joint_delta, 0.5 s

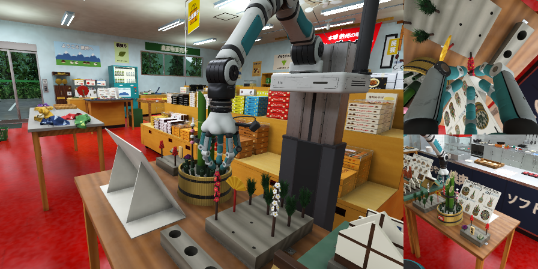R joints -11 60 78 -1 42 38, 678 119 972, 0 -1 -100, 89 -45 0, 32, tips 0 -24 146, 23 -7 146, 14 20 146, -14 19 146, -23 -8 146. Torso joints 887. Base. Camera 1084 580 1190, -58 -78 -22, -80 59 2

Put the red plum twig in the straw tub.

R500548476500476500488t500508500i492502500m495494500r504494500l508503500 B500500500
